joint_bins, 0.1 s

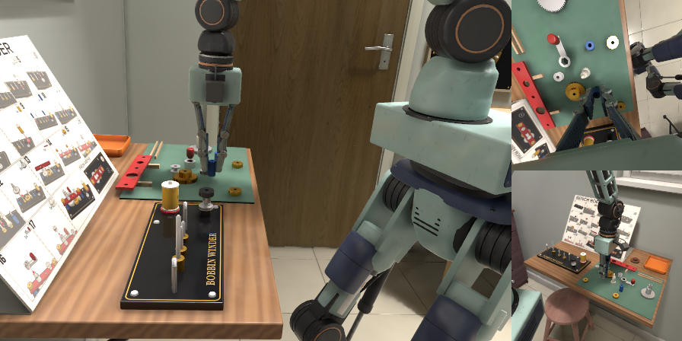R joints 32 33 -5 119 6 29 -108, 371 -248 849, 0 0 -100, -92 40 0, 15. Torso joints 359. Base. Camera 689 492 1137, -46 -81 -35, -88 47 7

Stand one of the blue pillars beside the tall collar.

123 119 126 127 126 138 132 18 128 128 128 128
